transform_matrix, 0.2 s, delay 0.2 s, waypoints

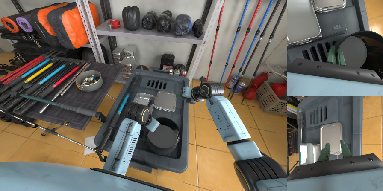R 582 -90 542, 45 41 -80, 17 -91 -37, 34. L 381 40 517, 33 -26 -91, -51 -86 6, 6. Camera 98 19 1050, 65 16 -74, 24 -97 0
right matrix: 0.879 0.170 0.446 0.582 -0.032 -0.912 0.409 -0.090 0.476 -0.374 -0.796 0.542; gripper: 0.034
left matrix: 0.794 -0.510 0.330 0.381 -0.441 -0.858 -0.263 0.040 0.417 0.063 -0.907 0.517; gripper: 0.006

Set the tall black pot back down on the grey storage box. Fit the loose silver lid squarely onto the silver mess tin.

right matrix: 0.879 0.165 0.448 0.582 -0.036 -0.913 0.406 -0.090 0.476 -0.373 -0.796 0.542
left matrix: 0.792 -0.509 0.337 0.379 -0.435 -0.858 -0.273 0.040 0.428 0.070 -0.901 0.513; gripper: 0.035
